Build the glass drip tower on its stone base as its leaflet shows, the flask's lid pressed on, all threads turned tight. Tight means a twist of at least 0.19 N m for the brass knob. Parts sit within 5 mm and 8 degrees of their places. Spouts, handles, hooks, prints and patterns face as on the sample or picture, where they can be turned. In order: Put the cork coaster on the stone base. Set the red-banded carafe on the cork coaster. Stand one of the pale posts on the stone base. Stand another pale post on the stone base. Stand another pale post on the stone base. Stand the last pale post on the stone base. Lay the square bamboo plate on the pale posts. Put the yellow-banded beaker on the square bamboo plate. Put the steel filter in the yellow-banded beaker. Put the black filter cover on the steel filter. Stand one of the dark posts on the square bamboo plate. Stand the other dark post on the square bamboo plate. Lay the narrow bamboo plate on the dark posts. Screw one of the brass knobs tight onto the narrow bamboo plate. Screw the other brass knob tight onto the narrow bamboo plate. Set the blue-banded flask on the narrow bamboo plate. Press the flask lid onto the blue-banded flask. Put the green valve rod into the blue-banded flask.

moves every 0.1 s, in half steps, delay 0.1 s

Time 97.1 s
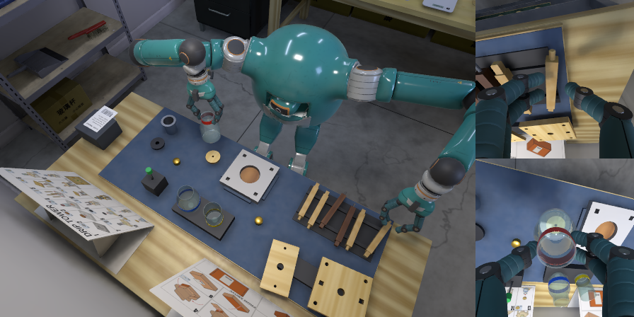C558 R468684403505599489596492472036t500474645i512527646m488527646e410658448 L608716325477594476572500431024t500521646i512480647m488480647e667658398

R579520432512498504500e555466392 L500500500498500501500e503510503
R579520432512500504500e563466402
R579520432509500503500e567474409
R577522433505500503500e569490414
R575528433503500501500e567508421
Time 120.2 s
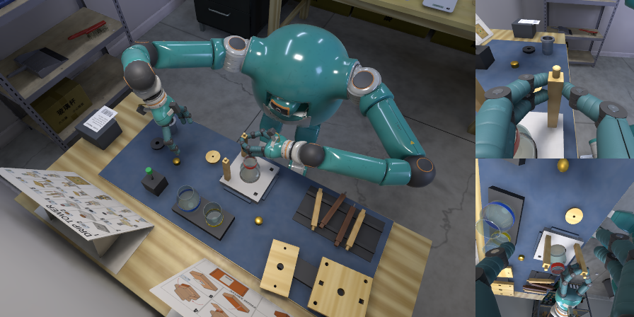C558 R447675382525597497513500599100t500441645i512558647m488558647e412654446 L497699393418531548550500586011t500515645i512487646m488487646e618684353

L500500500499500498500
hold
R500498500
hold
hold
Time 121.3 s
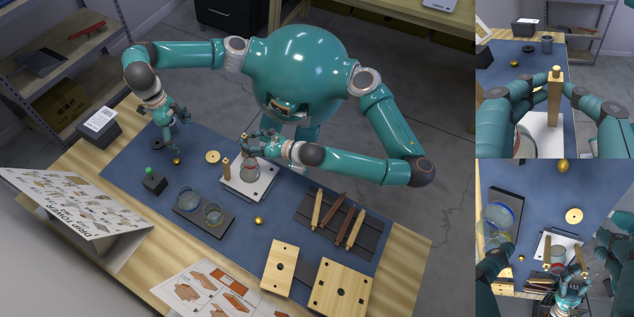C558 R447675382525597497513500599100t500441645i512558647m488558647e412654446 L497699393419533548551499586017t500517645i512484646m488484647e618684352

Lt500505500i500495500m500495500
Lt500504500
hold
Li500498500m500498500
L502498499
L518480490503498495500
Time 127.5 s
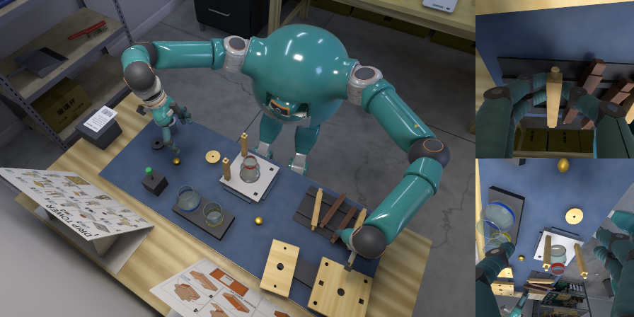C558 R447675382525597497513500599100t500441645i512558647m488558647e412654446 L576719314517594530416498554011t500514644i512485646m488485646e615661353

L472440518511520526500e504478505
L454450528514528535500e503488503
L444462533514534542500e502498499
L441466532512534544500
L440470534511532547500
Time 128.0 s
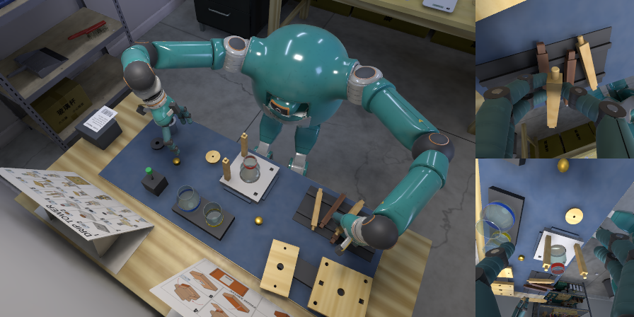C558 R447675382525597497513500599100t500441645i512558647m488558647e412654446 L563706321494592539439466572011t500514644i512486646m488485646e616659353

L440474534507530546500
L440476534503528547500
L438476535501528548500
L438476537499528549500
L438478537497528549500
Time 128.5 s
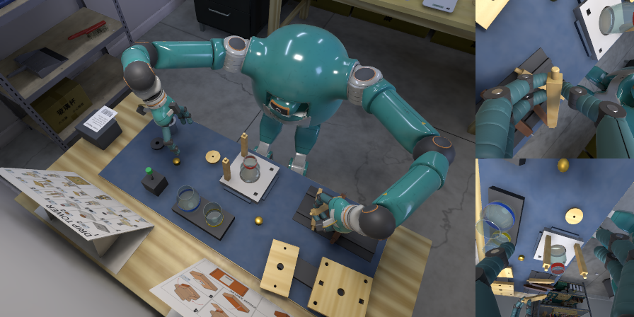C558 R447675382525597497513500599100t500441645i512558647m488558647e412654446 L545699332467582547482446582011t500514644i512486646m488485646e619663354

L438478535495526550500e509514501
L436478536493524551500
L436478536491520549500
L437482538489520550500
L438480537485518551500
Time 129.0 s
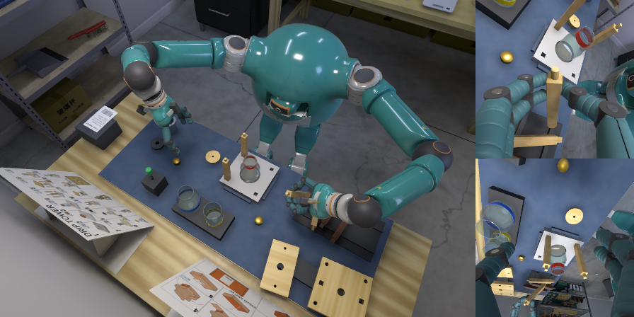C558 R447675382525597497513500599100t500441645i512558647m488558647e412654446 L527692342443564552526455585011t500514644i512486646m488485646e621669353

L438482535483516552500
L436484536481514552500
L437490538481510550500e497540499
L444506533481508546500e498544501
L456524525483506539500
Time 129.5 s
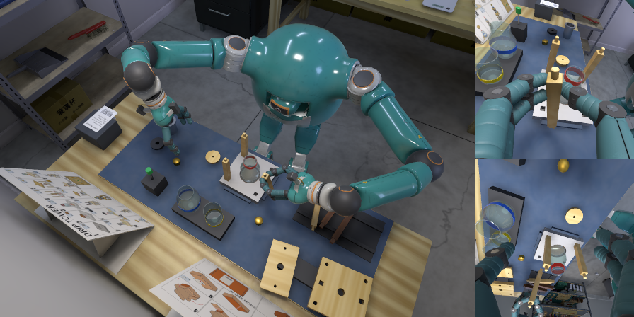C558 R447675382525597497513500599100t500441645i512558647m488558647e412654446 L509689352424541550551489585011t500514644i512486646m488485646e620680353

L473526515489504525500
L491512505495500510500
hold
hold
L503502501500496500500
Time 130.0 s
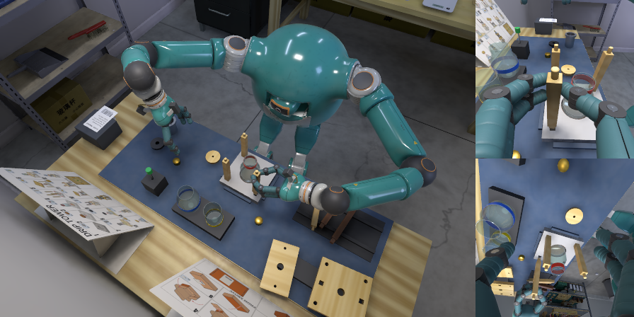C558 R447675382525597497513500599100t500441645i512558647m488558647e412654446 L506692354420534549553500585011t500514644i512486646m488485646e620685353

L503504503500492500500
L501506504500492500500
L501510502
hold
hold
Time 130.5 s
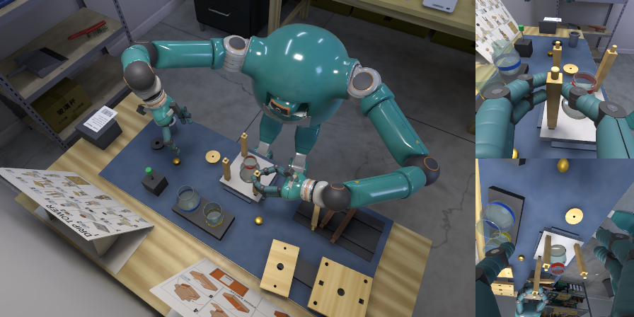C558 R447675382525597497513500599100t500441645i512558647m488558647e412654446 L506694354418534546549500587011t500514644i512486646m488485646e623686354

Lt500473485i500524488
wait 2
L500502500
L500504500501500502500
L500510500
L500512500
hold
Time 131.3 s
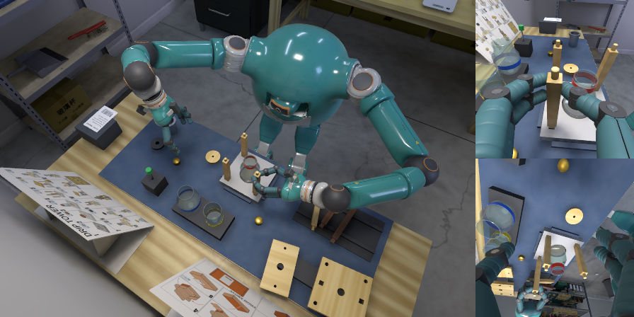C558 R447675382525597497513500599100t500441645i512558647m488558647e412654446 L506695354418534546549500587011t500514645i512486646m488485646e623687355

hold
hold
L500504500
L498508501
L498512501499500498500
L499514498
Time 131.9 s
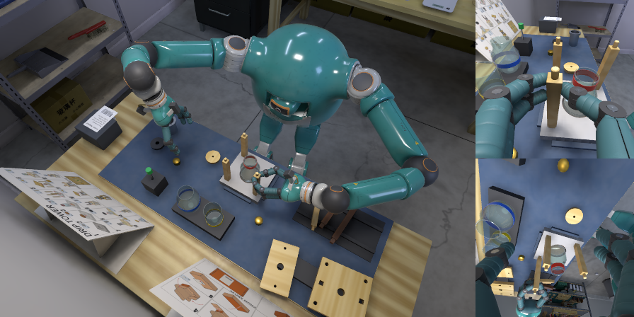C558 R447675382525597497513500599100t500441645i512558647m488558647e412654446 L506697354418534546549500587011t500514645i512486646m488485646e623688355

L499514498
L500514500
L500514500
L500514500
L500516500
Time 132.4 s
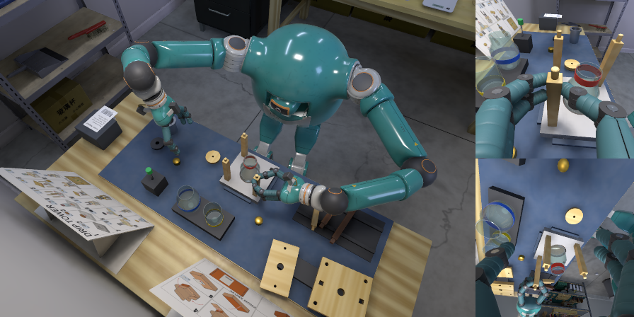C558 R447675382525597497513500599100t500441645i512558647m488558647e412654446 L506699354418534546549500587011t500514645i512486646m488485646e623689355

L500520500
L500524500
L500526500t500472484i500523489m500522490
L499500498
hold
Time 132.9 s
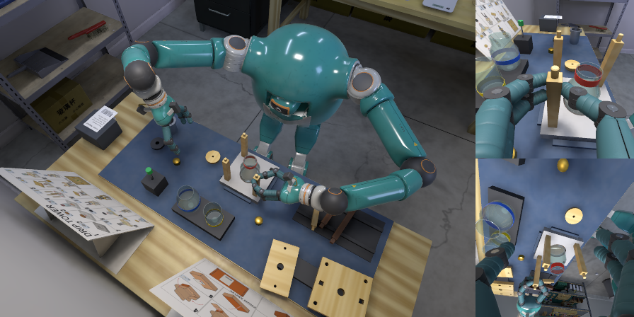C558 R447675382525597497513500599100t500441645i512558647m488558647e412654446 L506699354417533545548501587011t500514644i512486646m488485646e622689355

L499502498500500500500
hold
hold
hold
L501502502499502498500t500485493i500512495m500512495
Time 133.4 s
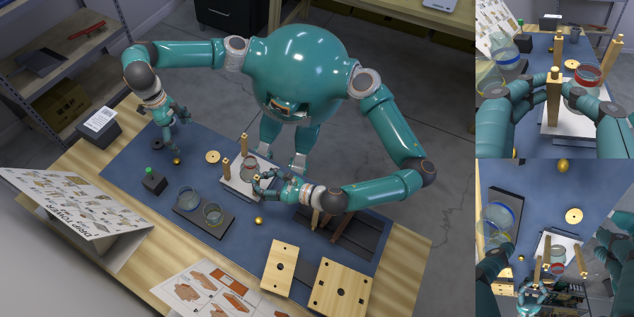C558 R447675382525597497513500599100t500441645i512558647m488558647e412654446 L506699354418534546549501587011t500514644i512485646m488485646e622689355

Lt500499500i500501500m500501500
Lt500502500i500499500m500499500
L504498499502500499500t500503500i500498500m500498500
L518476492504498494500t500503500i500497500m500497500
L534456482508498485500t500505500i500495500m500495500
